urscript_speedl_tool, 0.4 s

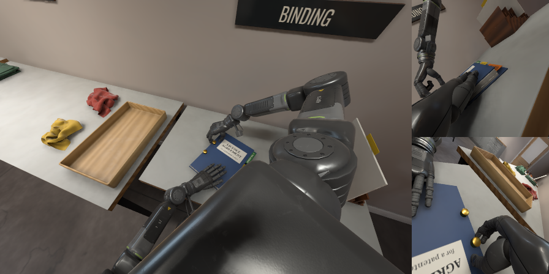R 60 638 457, 0 100 0, -100 0 -1, 30, tips 15 27 125, 25 73 126, 7 69 126, -10 40 66, -21 39 59. L 29 714 239, 36 89 27, -73 45 -52, 28, tips 50 -105 74, 27 -144 97, 4 -154 102, -17 -145 97, -40 -123 85. Base. Head -41 53. Camera 1456, 0 80 60, 100 0 0

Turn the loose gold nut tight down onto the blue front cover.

speedl(in_tool([0.046, 0.072, 0.000, 0.00, 0.00, 0.00]), a=5) # right
rq_move(187) # right
set_thumb([0.000, 0.000, 0.000]) # right
set_index([0.000, 0.000, 0.000]) # right
set_middle([-0.001, 0.000, 0.003]) # right
set_ring([0.000, 0.000, 0.000]) # right
set_little([0.000, 0.000, 0.000]) # right
speedl(in_tool([0.000, -0.001, 0.001, 0.00, 0.00, 0.00]), a=5) # left
rq_move(221) # left
set_thumb([0.000, 0.000, 0.000]) # left
set_index([0.000, -0.003, -0.002]) # left
set_middle([0.000, 0.000, 0.000]) # left
set_ring([0.000, 0.000, 0.000]) # left
set_little([0.000, 0.000, 0.000]) # left
set_base([0.000, 0.000, -0.002])
set_head([0.00, 0.00])
